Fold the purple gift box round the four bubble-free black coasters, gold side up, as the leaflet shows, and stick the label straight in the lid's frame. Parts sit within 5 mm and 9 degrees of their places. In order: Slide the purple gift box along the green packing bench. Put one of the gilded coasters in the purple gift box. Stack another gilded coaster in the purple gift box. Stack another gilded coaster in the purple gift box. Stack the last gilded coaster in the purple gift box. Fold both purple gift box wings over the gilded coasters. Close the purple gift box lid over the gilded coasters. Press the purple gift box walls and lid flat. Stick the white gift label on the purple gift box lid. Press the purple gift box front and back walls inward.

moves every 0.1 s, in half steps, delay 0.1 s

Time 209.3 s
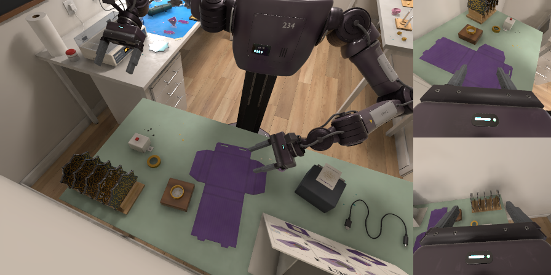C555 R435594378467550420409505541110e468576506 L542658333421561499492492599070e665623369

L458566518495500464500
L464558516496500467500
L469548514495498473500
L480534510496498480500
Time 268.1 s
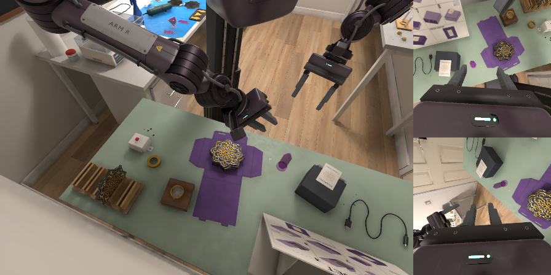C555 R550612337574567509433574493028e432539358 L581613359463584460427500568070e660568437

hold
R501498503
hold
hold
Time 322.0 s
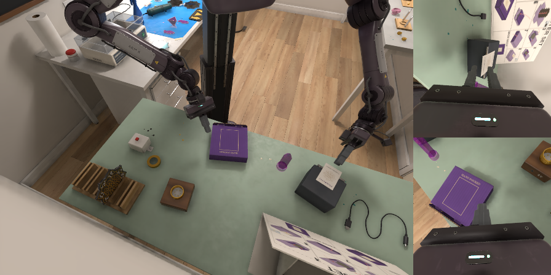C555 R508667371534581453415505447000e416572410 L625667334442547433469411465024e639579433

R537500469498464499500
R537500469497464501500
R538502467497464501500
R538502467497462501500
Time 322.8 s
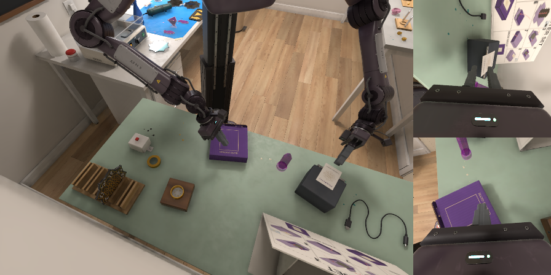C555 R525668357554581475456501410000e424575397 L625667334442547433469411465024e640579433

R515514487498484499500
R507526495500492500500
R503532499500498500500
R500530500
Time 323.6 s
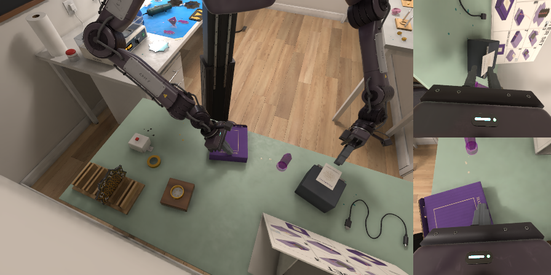C555 R529677353556581482469500405000e431581393 L625667334442547433469411465024e640579433

hold
R499502502
R499506502500498500500
R499508502
hold
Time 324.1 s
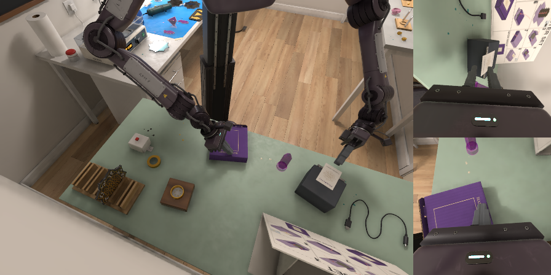C555 R529677353557580482470500405000e431581393 L624667334442546433469411465024e639579433

hold
R499510497
R498510495
R497508492
R498508490
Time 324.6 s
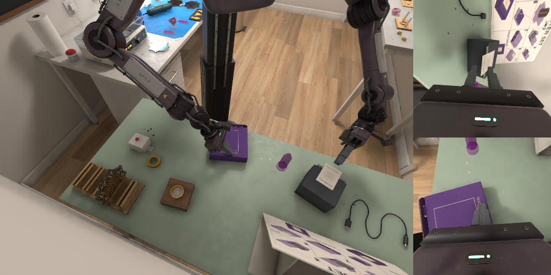C555 R529677353557580482470500405000e431581393 L624667335442546433469411465024e639579433

hold
hold
hold
hold
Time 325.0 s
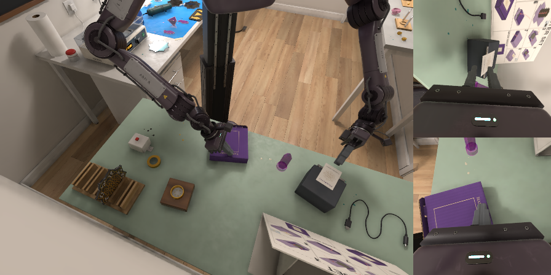C555 R529677352557580483470501405000e432581393 L625667334442546433469411465024e639579433

R496486498499502502500
R491472500498504504500
R482464514
R467464535
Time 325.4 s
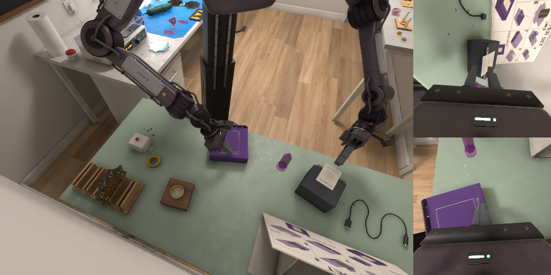C555 R528674352555581481469500405000e430579393 L625668334442547434469411465024e639579433

R453458555 L497496505500500500500
R445456569
R443458568
R448462562
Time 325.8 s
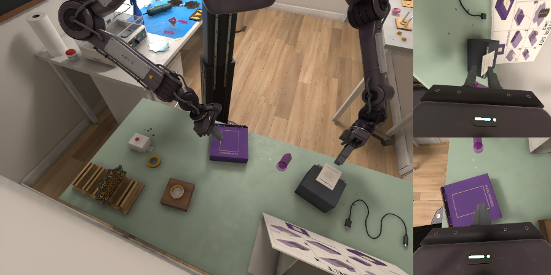C555 R517664364555581481468499405000e419569397 L625667335442547434469411465024e640579433

R457468553
R467474542
R476480531
R485488522
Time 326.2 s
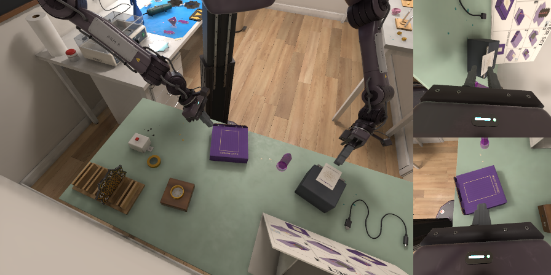C555 R508658375555581481468499405000e411556402 L624667334441547434469412465024e639579433

R493494510
hold
R499500502
hold
L499498502
hold
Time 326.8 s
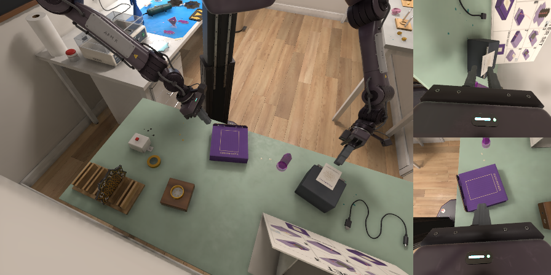C555 R507657376555581481468499405000e410553402 L624667334442547434469412465024e640579433

hold
hold
hold
R497500501
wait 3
L491500496
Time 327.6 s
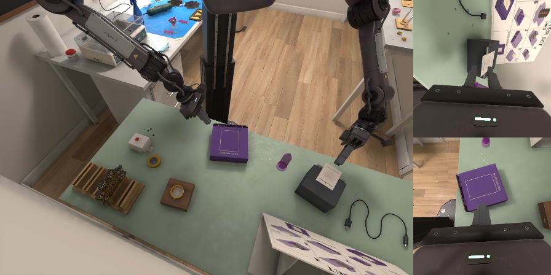C555 R507657376555581481468499405000e410553402 L624667334442547434469412465024e639579433

L482504487
L479504483500502500500
L479504483
L483502485
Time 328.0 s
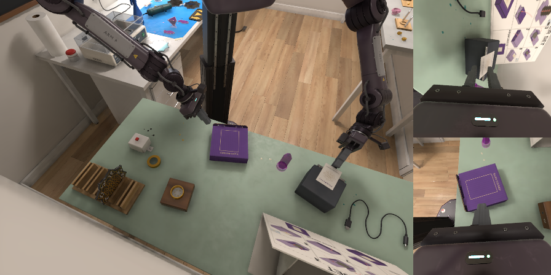C555 R507657376555581481468499405000e410553402 L621668331441547434469411465024e637580430

L485502490500500500476
L496496498
L500488504
hold
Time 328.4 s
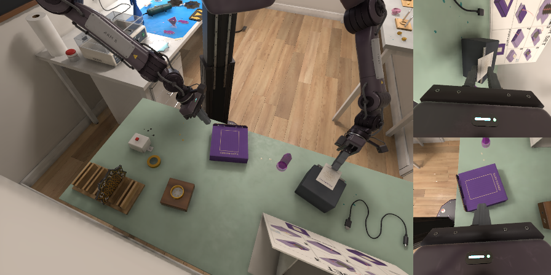C555 R507657376555581481468499405000e410553402 L619668329441547434469412465024e635580428

L500496504
hold
hold
hold
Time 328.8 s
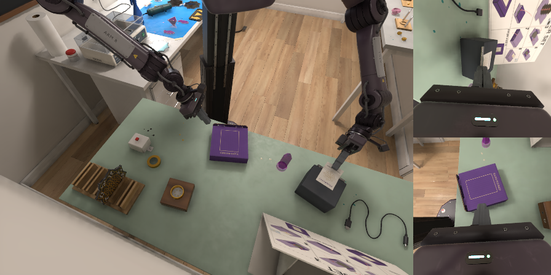C555 R507657376555581481468499405000e409553402 L619667329441546434469411465000e637580429

hold
L499480502
L498460499
L496446498
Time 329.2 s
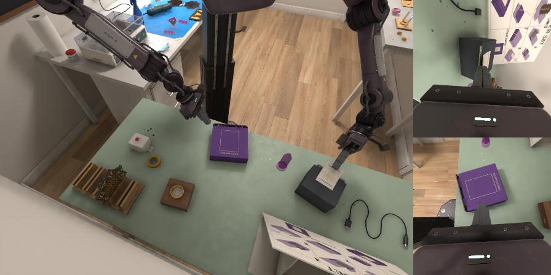C555 R507657376555581481468499405000e410553402 L619665329441547434469411465000e638579430

L494446499500502500500
L485452504500500500500
L473456509500496500500
L450462525500490500500
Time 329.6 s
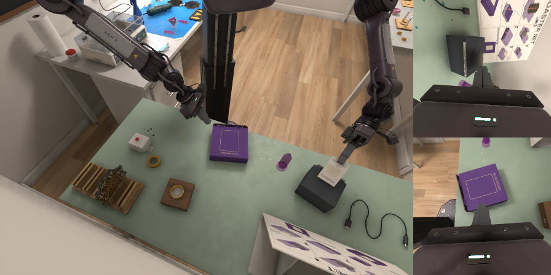C555 R507657376555581481468499405000e410553402 L617654329441547434469412465000e644574436

L430462535498484499500
R498498504 L417462544498482499500
L414462545499482502500
L412464544499480502500
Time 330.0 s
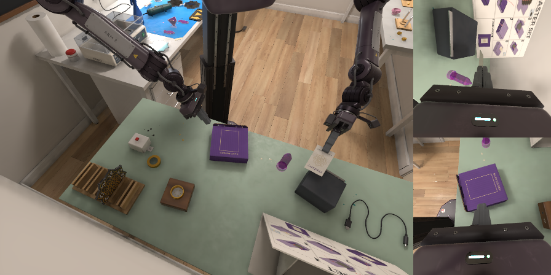C555 R507657376555581481468499405000e409553402 L601646337450547428472412461000e648573449

L415468543500480500500
L415476543500482500500
L417484544497482501500
L418494547497482501500
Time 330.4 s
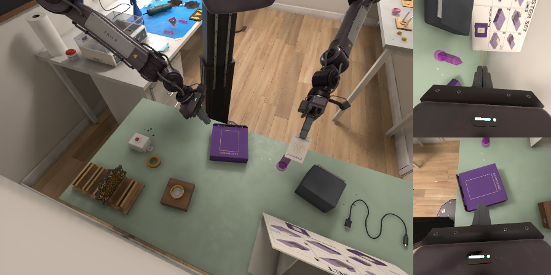C555 R507657376555581481468499405000e409553402 L582640346461547421479412458000e648574458

L419504548500482500500
R499496502 L419516548500484500500
R500496500 L419528548500486500500
R500496500500498500500 L421538549500486500500e433558510
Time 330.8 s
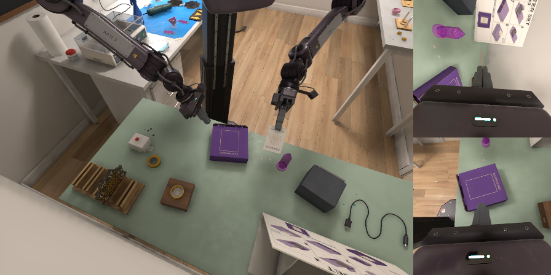C555 R507656376555581481468499405000e409553402 L564642356472547417485412455000e639584462

R502496501 L423544549498486499500
L424548548498486499500
R502496501 L424548548500486500500
R502496501501500498500 L429546546500486500500
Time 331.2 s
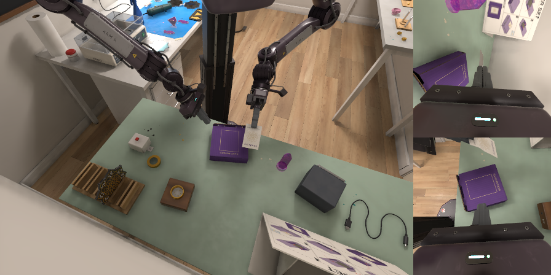C555 R507656376556581482469500405000e409553402 L546653366481547414489412454000e623596465

L435540542500486500500
R500498500500498500500 L448532535500490500500
L460526527500492500500
L473520520500494500500
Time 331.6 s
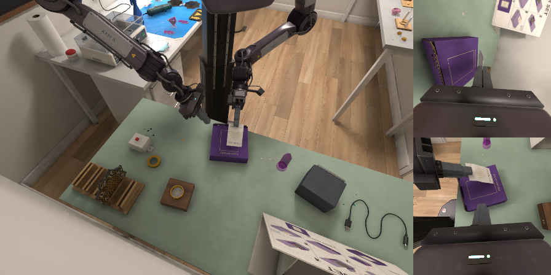C555 R506656375556581482470500405000e409552402 L533661374488547413493412453000e604603468

R504498502 L482512514500496500500
L494504508
L498500504
L501500503
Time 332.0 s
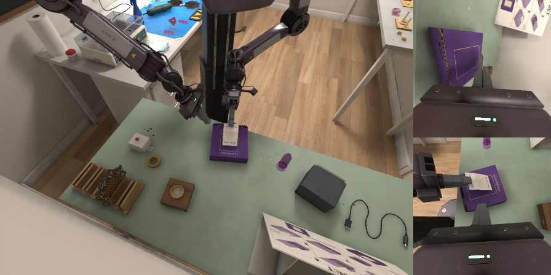C555 R507655375556581483470500405000e409553402 L529663376491547412494412453000e598605469

hold
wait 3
R503498504 L504500502
L505500503
hold
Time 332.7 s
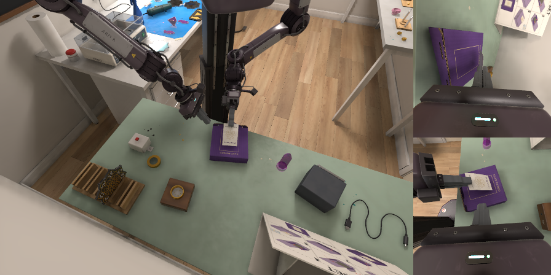C555 R507655375556581483470500405000e409553402 L529664376491547412494412453000e598605469

hold
hold
R523512484 L500508500499500502500
R545528466 L498518499
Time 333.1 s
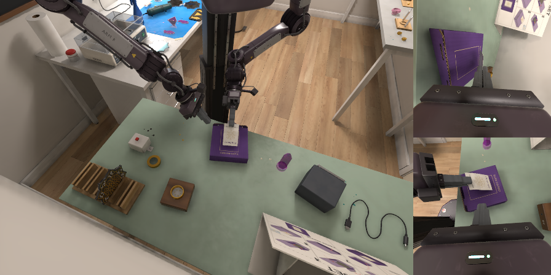C555 R507656375556581483470500405000e409553402 L530664376491547412494412453000e598605469

R563538453 L498526499
R570542447498502499500 L498528499
R567536457 L498526499499500502500
R560528473 L502522501
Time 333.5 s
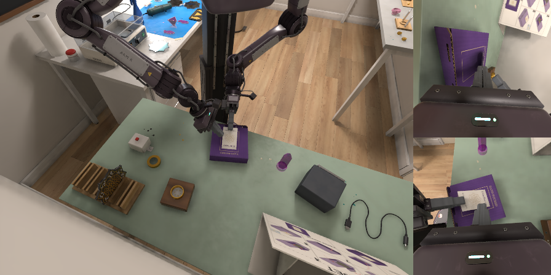C555 R521665364557580482469500405000e418568398 L529670375490547412495412454000e596605468

R545520486 L501514503
R529512494 L501508503500500500514
R514508498 L501504503
R504508500
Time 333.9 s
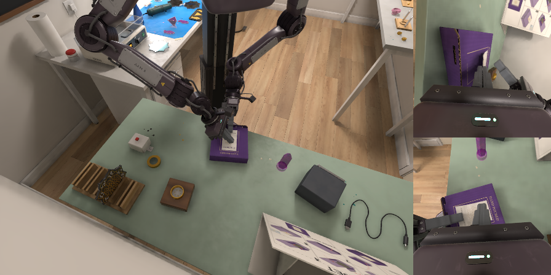C555 R530669361557580482469500405000e426577396 L529673375490546412496411454000e594605467

R500508500
R501508503
R503508504
R503508504
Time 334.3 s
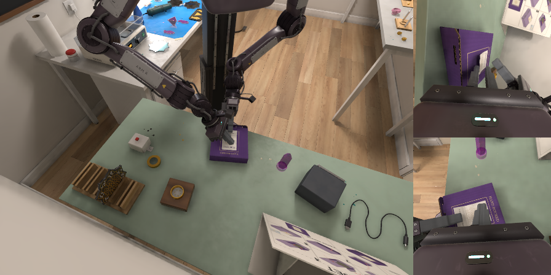C555 R530671361557580481469500405000e427579396 L529673375490547412495411454014e594605467

R501516503
R501524503
R501524503
R501518503
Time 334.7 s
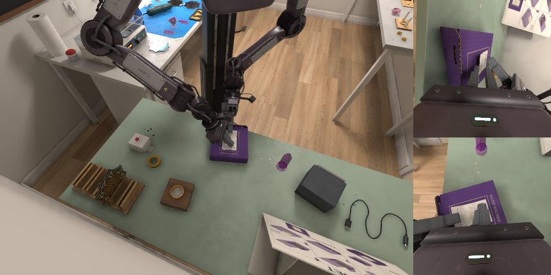C555 R530675361557580482469500405000e429580396 L529673375490547412495411454014e594605467

R501510503
hold
hold
hold
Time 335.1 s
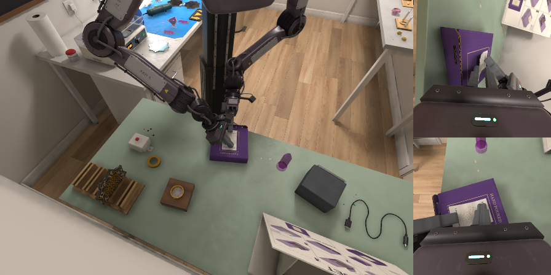C555 R530677361557580481469500405000e430581396 L529673375490547412495411454014e594605467

L501500516
L503498530
L505494536
L507488537498500499536
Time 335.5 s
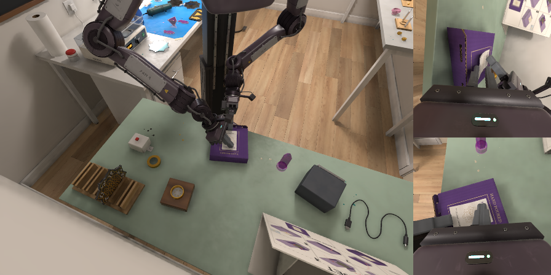C555 R530677361557580481469500405000e430581396 L529673379490547412495412454014e594605469

R499500502 L507470546
R501496503 L506452552
R502490510 L506452547500500500500e531488524
R503482521 L506462538
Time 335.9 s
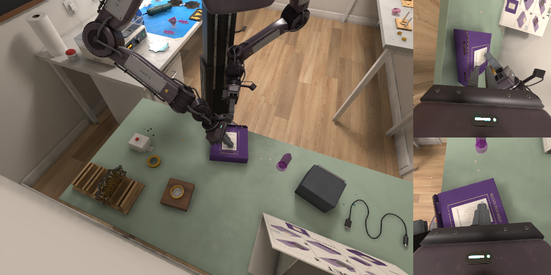C555 R530677361557580482469500405000e430581396 L531666389490546412495411454016e599603475

R504486538 L503480521
R506494547 L501494507
R505504540 L502498501500500500500
R503508526
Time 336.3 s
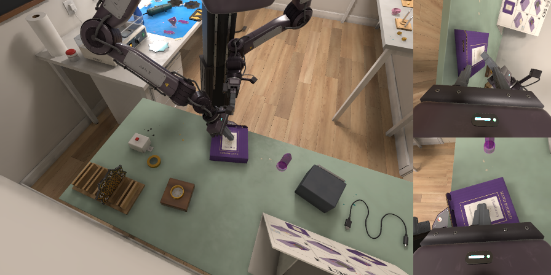C555 R531675369557580482469500405000e428580398 L531662393490546412495411454050e602602478

R505512513
R503514504
R501510503
R501500503
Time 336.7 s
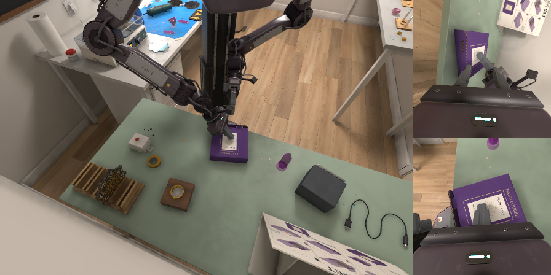C555 R531677371557580481469500405000e428582399 L531662393490547412495412454050e602602478

R498482504
R494460504500500500540
R471450506500500500540
R446448512500500500540
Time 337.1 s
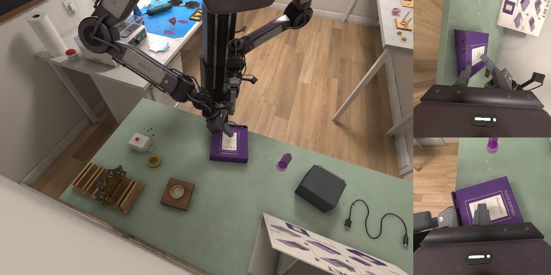C555 R530672372557580481469500405000e426580399 L531662393490547412495412454050e602602478

R430448515500500500540
R428448516500498500540
R438456514500498500532
R450464511500500500500
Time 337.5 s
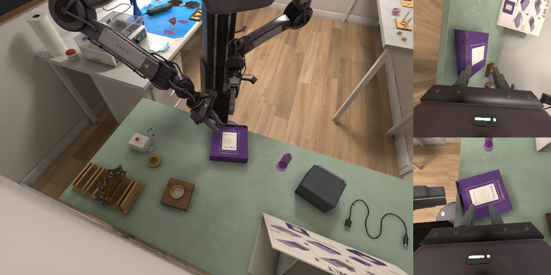C555 R514660374557580482470500405039e415564401 L531662393490547412495412454050e602602478

R467474509
R480484506
R489492504
hold
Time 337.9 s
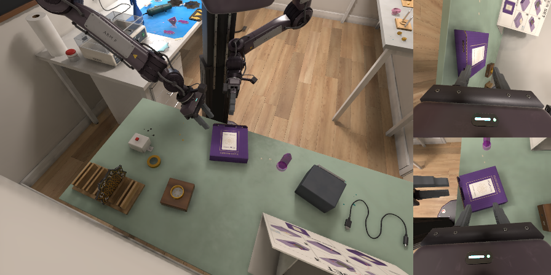C555 R507656376557580482470500405050e410554402 L531662393490547412495412454050e602602478

hold
hold
R512508484504498502460 L499502502
R525520461508496502460 L500506500
R535530441513494500460 L501510498
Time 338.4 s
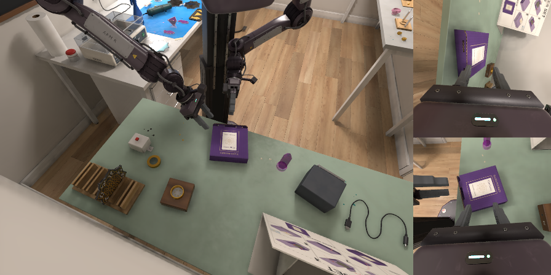C555 R508656374556581483470501405050e410555401 L531662393490547412495412454050e602602478

R541536429517492502500 L502514496
R546538422519492502466 L502514496
R546538422517492502500 L504514497
R544536428516492503500 L503512499
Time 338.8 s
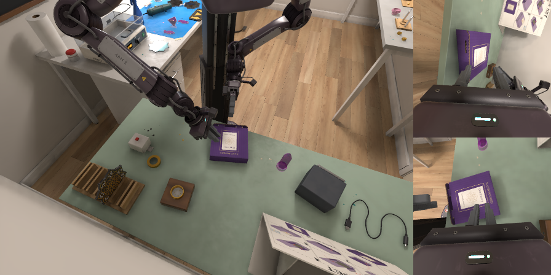C555 R517664359557582496475512404009e421569393 L531665392490547412495412454050e601602477

R541534433514492502500 L500512500
R534532448513494502500 L500512500
R524534465510494503500 L501510498
R511540486505496503500 L499512497
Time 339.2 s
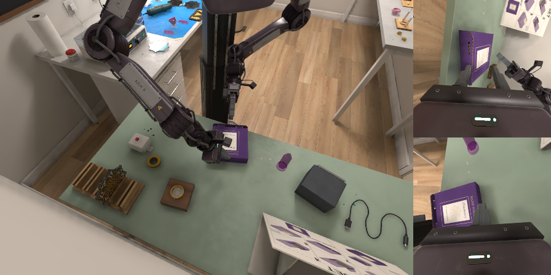C555 R526673344556583509481523405000e439578382 L531668391490547412495412454050e600603476

R503546504504498502500 L500514496
R500546509 L500514496
R500540509502500501500 L500512496
R502526510 L501508494
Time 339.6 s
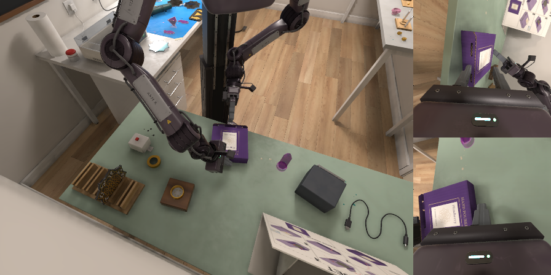C555 R527682343555583513483527405000e448582379 L531671390490547412495412454050e598603475

R503510508500500500500 L500504491
R502504510 L498502490
R501500512 L499500488
R500498513 L499498488
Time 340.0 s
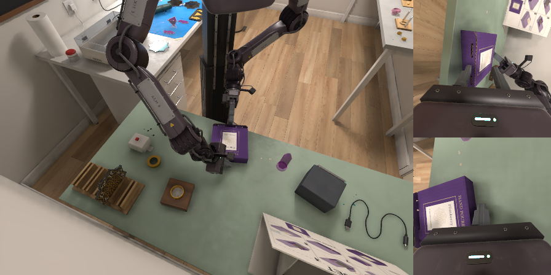C555 R528686344555583514483528405000e450583379 L531673387490547412495412454050e597604474

R502498514 L499498488
R503498512 L500498487
R503498517 L502498483
R505498518 L502498483
